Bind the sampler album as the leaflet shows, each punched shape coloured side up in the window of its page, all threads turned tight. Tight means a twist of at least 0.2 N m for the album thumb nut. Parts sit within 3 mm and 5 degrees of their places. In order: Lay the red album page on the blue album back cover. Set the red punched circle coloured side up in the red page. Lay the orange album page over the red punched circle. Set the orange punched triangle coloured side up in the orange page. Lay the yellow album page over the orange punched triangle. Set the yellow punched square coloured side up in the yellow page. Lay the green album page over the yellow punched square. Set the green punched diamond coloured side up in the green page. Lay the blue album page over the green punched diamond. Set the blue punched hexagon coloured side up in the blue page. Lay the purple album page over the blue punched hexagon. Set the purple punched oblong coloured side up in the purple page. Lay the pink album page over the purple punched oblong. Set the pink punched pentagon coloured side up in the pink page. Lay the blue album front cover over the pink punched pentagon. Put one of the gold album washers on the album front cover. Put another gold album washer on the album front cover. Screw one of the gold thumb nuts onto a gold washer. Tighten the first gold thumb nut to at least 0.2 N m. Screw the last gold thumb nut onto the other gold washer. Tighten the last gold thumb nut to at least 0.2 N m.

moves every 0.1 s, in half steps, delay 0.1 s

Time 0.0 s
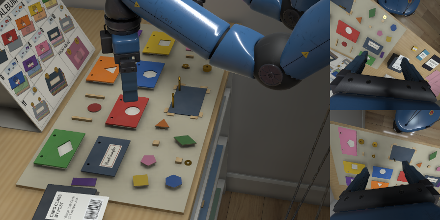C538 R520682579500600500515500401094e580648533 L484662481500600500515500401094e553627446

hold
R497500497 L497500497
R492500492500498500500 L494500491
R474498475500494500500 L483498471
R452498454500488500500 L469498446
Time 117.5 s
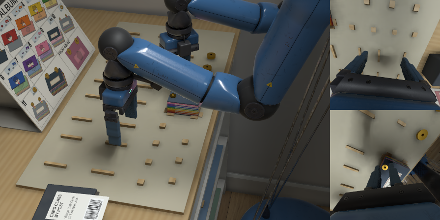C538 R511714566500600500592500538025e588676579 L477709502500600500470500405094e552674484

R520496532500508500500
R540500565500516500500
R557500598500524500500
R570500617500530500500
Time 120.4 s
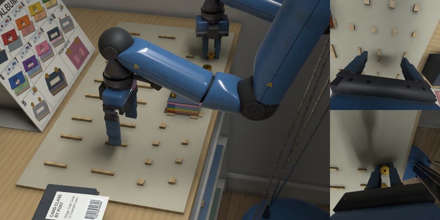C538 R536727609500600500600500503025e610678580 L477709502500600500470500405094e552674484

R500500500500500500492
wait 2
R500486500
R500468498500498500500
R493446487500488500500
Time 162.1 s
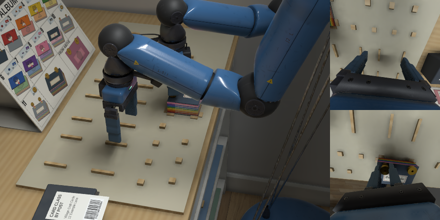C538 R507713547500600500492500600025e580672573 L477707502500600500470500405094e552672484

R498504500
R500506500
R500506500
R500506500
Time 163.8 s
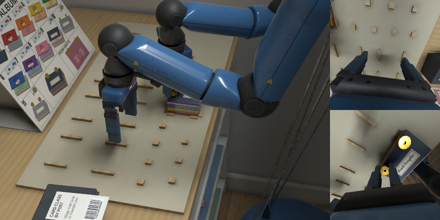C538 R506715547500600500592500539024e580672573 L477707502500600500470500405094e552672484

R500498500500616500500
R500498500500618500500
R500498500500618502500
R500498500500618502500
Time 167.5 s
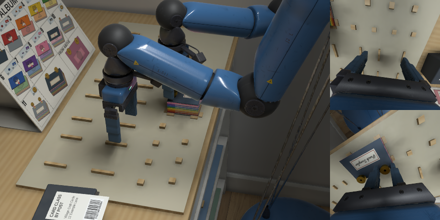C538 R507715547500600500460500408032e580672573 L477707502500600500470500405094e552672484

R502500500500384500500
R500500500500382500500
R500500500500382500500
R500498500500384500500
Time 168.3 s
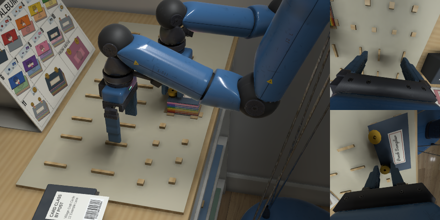C538 R507715547500600500600500491032e580672573 L477707502500600500470500405094e552672484

R500500500500384500500
R500498500500384502500
R500498500500382502500
R500500500500382500500
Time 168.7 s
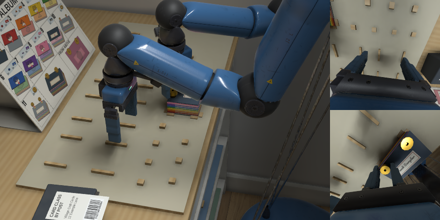C538 R506715547500600500577500564032e580672573 L477707502500600500470500405094e552672484

R500500500500386500500
R500500500500408500500
R500500500500434500487
R500498500500464500500
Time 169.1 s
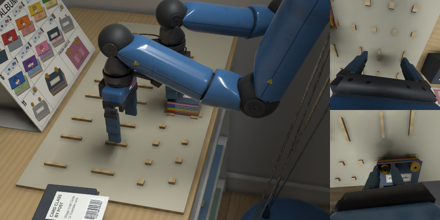C538 R506715547500600500507500600032e580672573 L477707502500600500470500405094e552672484

R502498500500488500500
hold
hold
R500500500500500500500
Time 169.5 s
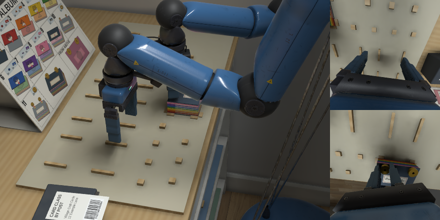C538 R507715547500600500490500600026e580672573 L477707502500600500470500405094e552672484

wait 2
R500500500500526500490
R500500500500554500500
R500500500500584500500
R500500500500606500500
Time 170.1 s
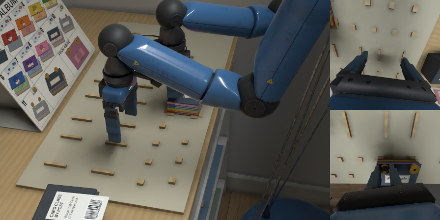C538 R507715547500600500518500598026e580672573 L477707502500600500470500405094e552672484

R500500500500614500500
R500500500500616500500
R500500500500618500500
R500500500500618500500
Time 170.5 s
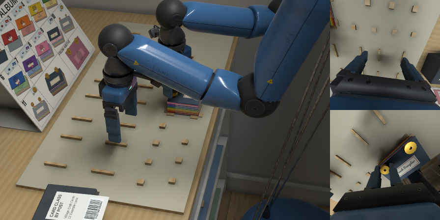C538 R507715547500600500581500559026e580672573 L477707502500600500470500405094e552672484

R500500500500618500500
R500500500500618500500
R500500500500616500500
R500500500500616500500
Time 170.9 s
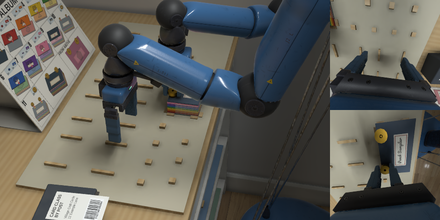C538 R507715547500600500597500474026e581672573 L477707502500600500470500405094e552672484

R500500500500618500500
R500500500500618500500
R500500500500616500500
R500500500500616500500
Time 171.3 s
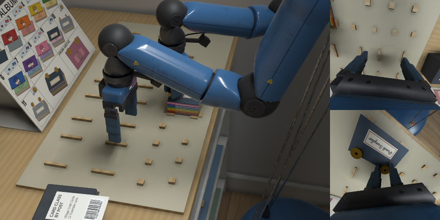C538 R507715547500600500541500409026e581672573 L477707502500600500470500405094e552672484

R500500500500618500500
R500500500500618500500
R500500500500618500500
R500500500500618500500
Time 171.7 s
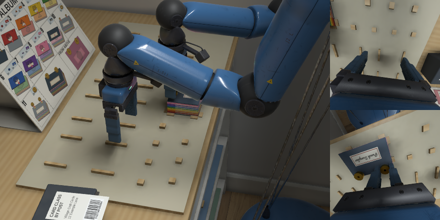C538 R507715547500600500455500411026e580672573 L477707502500600500470500405094e552672484

R500500500500616500500
R500500500500616500500
R500500500500618500500
R500500500500618500500
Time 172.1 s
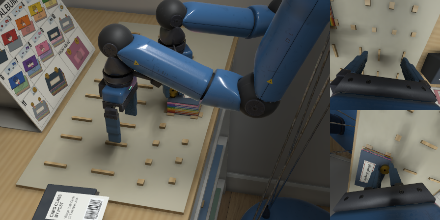C538 R507715547500600500401500490026e580672573 L477707502500600500470500405094e552672484

R500500500500618500500
R500500500500614500500
R500500500500594500500
R500500500500568500510
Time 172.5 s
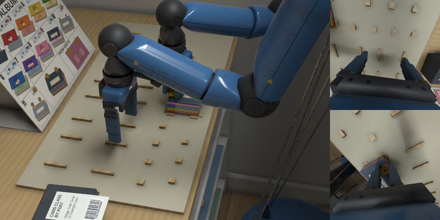C538 R507715547500600500422500562026e580672573 L477707502500600500470500405094e552672484

R500500500500536500507
R500500500500512500500
hold
hold
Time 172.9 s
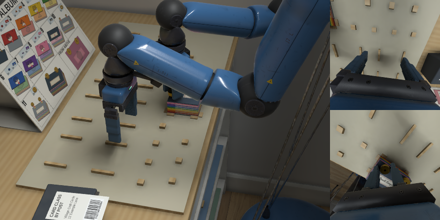C538 R507716547500600500446500584036e580672573 L477707502500600500470500405094e552672484

hold
hold
hold
R500500500500474500500
R500500500500444500500
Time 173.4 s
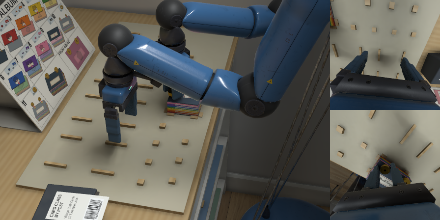C538 R507716547500600500445500584033e580672573 L477707502500600500470500405094e552672484

R500500500500416500500
R500500500500394500500
R500500500500386500500
R502498500500384500500
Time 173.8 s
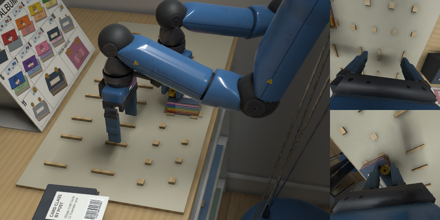C538 R506716547500600500408500538033e580672573 L477707502500600500470500405094e552672484

R502498500500382500500
R500500500500382500500
R500500500500384500500
R500500500500382500500
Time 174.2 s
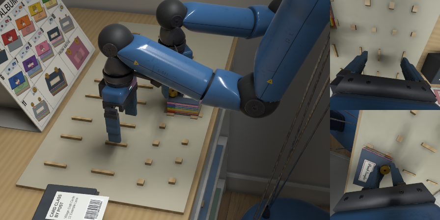C538 R507716547500600500412500453033e581672573 L477707502500600500470500405094e552672484

R500500500500382500500
R500500502500384500500
R500500502500384500500
R500500500500382500500
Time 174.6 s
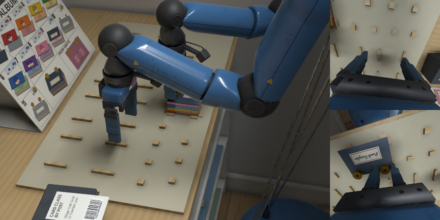C538 R506716547500600500481500402033e581672573 L477707502500600500470500405094e552672484

R502500500502382500500
R502498500502384500500
R500498500500384500500
R500500500500382500500
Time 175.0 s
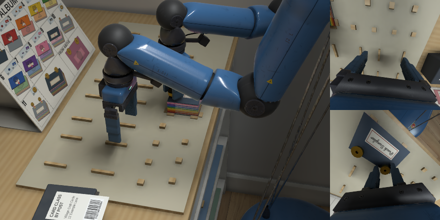C538 R507716547500600500565500424033e581672573 L477707502500600500470500405094e552672484

R500500500500382500500
R500500500500384500500
R500498500500384500500
R500498500500382500500
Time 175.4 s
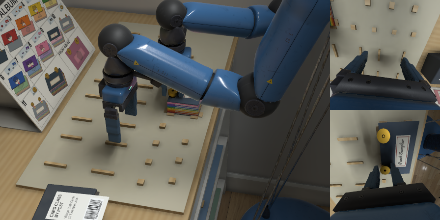C538 R507716547500600500600500502033e581672573 L477707502500600500470500405094e552672484

R500500500500382500500
R500500500500382500500
R500500500500384500500
R500498500500388500500
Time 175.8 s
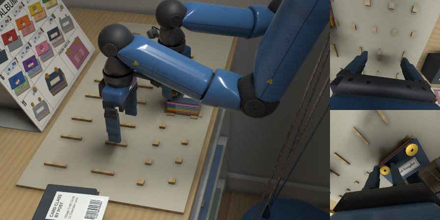C538 R507716547500600500561500579033e580672573 L477707502500600500470500405094e552672484

R500498500500406500500
R500500500500432500486
R502500500500462500500
hold
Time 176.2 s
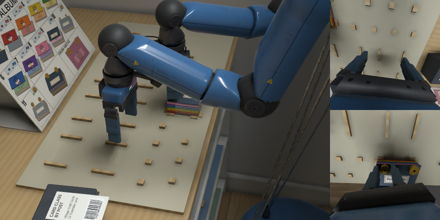C538 R506716547501600500492500600033e580672573 L477707502500600500470500405094e552672484

hold
R500500500
hold
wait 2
R500500500500526500490
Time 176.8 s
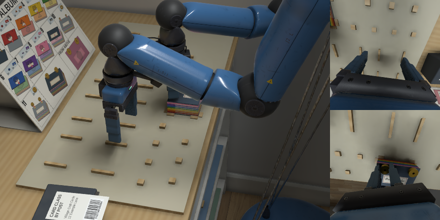C538 R507716547500600500490500600025e580672573 L477707502500600500470500405094e552672484

R500500500500556502500
R500500500500584502500
R500500500500604500500
R500500500500614500500
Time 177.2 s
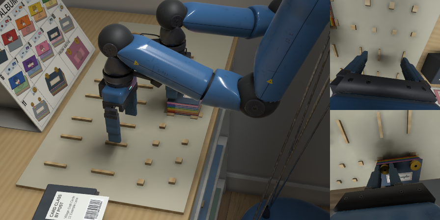C538 R507716547500600500528500596025e581672573 L477707502500600500470500405094e552672484

R500500500500618500500
R500500500500618500500
R500500500500616500500
R500500500500616500500
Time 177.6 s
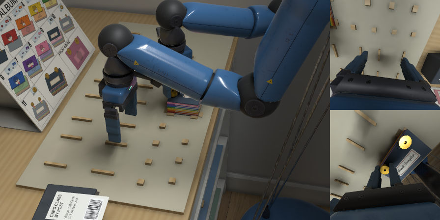C538 R507716547500600500596500529025e580672573 L477707502500600500470500405094e552672484

R500500500500618500500
R500500500500618500500
R500500500500618500500
R500500500500618502500
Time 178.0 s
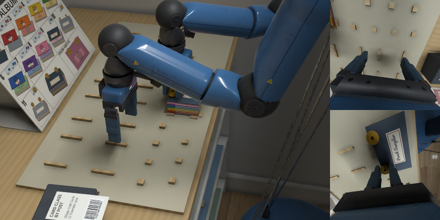C538 R507716547500600500589500454025e580672573 L477707502500600500470500405094e552672484

R500500500500616502500
R500500500500616500500
R500500500500618500500
R500500500500618500500
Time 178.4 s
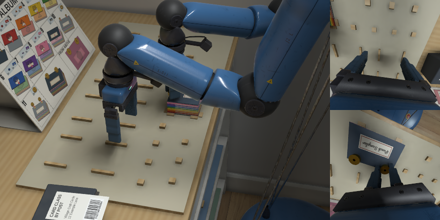C538 R506716547500600500509500400025e581672573 L477707502500600500470500405094e552672484

R500500500500616500500
R500500500500616500500
R500500500500618500500
R500500500500618500500
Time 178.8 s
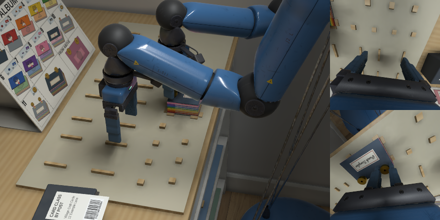C538 R506716547500600500428500430025e581672573 L477707502500600500470500405094e552672484

R500500500500616500500
R500500500500618500500
R500500500500618500500
R500500500500618500500
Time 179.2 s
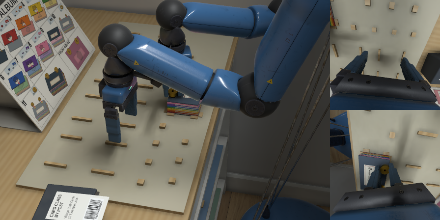C538 R507716547500600500400500501025e581672573 L477707502500600500470500405094e552672484

R500500500500612500500
R500500500500594500500
R500500500500568500510
R500500500500536500507
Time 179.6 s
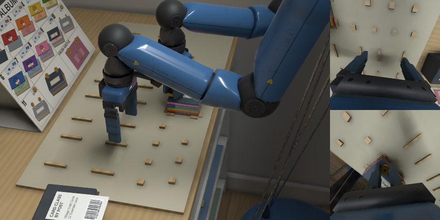C538 R507716547500600500432500574025e581672573 L477707502500600500470500405094e552672484

R500500500500512500500
hold
R500500500500500500500
hold
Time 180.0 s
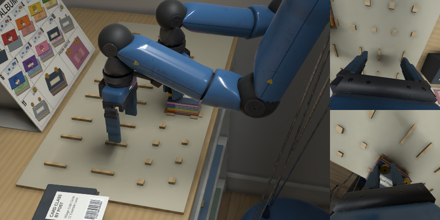C538 R507716547500600500445500584032e581672573 L477707502500600500470500405094e552672484

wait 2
R500500500500474500500
R500500500500444500500
R500500500500416500500
R500498500500396500500
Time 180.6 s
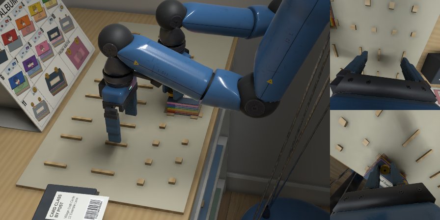C538 R506716547500600500429500571032e580672573 L477707502500600500470500405094e552672484

R500498500500386500500
R500500500500382500500
R502500500500382500500
R502500500500382500500
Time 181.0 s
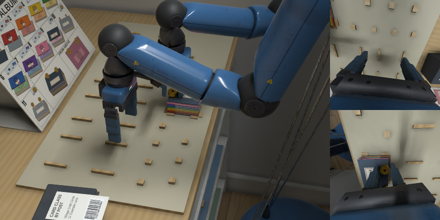C538 R506716547500600500401500484032e581672573 L477707502500600500470500405094e552672484

R500500500500384500500
R500500500500384500500
R500500500500382500500
R500500500500382500500
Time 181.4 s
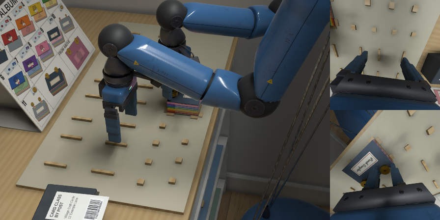C538 R507716547500600500450500413032e581672573 L477707502500600500470500405094e552672484

R500500500500384500500
R500498500502384500500
R500498500502382500500
R502500500500382500500
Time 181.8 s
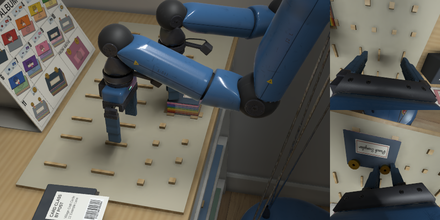C538 R506716547500600500525500403032e581672573 L477707502500600500470500405094e552672484

R502500500500384500500
R500500500500384500500
R500498500500382500500
R500498500500382500500
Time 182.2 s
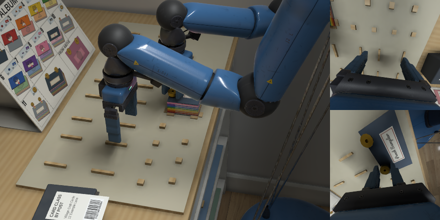C538 R507716547500600500591500459032e581672573 L477707502500600500470500405094e552672484

R500500500500384500500
R500500500502384500500
R500500500500382500500
R500500500500382500500
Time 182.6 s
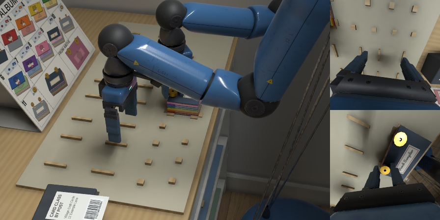C538 R507716547500600500589500545032e580672573 L477707502500600500470500405094e552672484

R500500502500382500500
R502498500500388500500
R500498500500408500500
R500500500500432500487
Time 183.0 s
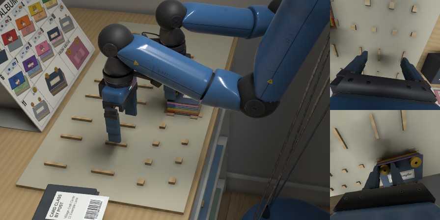C538 R507716547500600500514500599032e580672573 L477707502500600500470500405094e552672484

R500500500500464500500
R500500500500488500500
hold
hold
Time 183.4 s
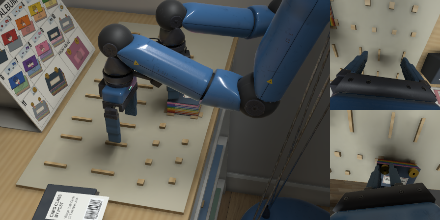C538 R507716547500600500490500599025e580672573 L477707502500600500470500405094e552672484

hold
R500498500500526500490
R500498500500556500500
R500500500500584500500
R500500500500606502500
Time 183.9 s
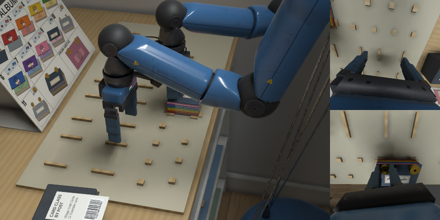C538 R507716547500600500510500599025e580672573 L477707502500600500470500405094e552672484

R500500500500616502500
R500500500500616500500
R500500500500616500500
R500500500500618500500
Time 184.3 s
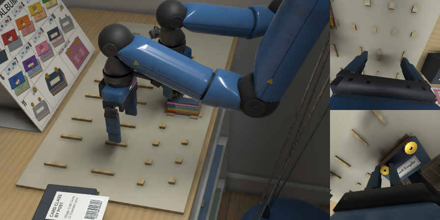C538 R507716547500600500581500559025e581672573 L477707502500600500470500405094e552672484

R500500500500618500500
R500500500500618500500
R500500500500618500500
R500500500500618500500
